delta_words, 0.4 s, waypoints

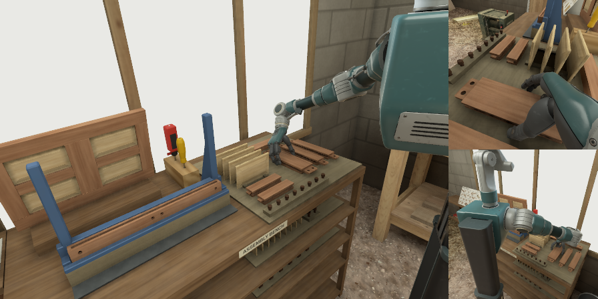R 228 539 1004, 30 87 -40, -80 0 -60, 84, tips 15 -3 124, 24 96 126, 6 97 125, -10 40 66, -21 39 59. Base. Camera 567, -3 43 90, 100 8 0

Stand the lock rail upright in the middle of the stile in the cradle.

R right 0 tipaway 0 close 12t500508500i500494500m500493500r500500499l500500500 B500500500
